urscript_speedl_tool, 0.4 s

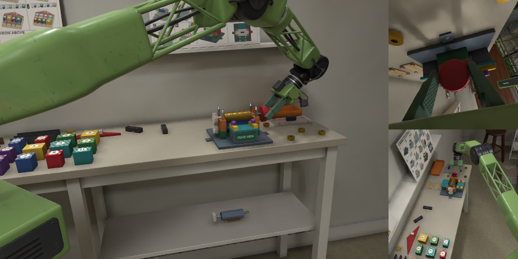R 235 309 1050, -70 70 -13, 18 0 -98, 54. Base. Camera 382, -2 32 95, 100 5 0

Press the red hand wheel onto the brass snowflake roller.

speedl(in_tool([-0.018, 0.000, 0.015, 0.02, 0.00, 0.02]), a=5)
rq_move(147)
set_base([0.000, 0.000, 0.000])
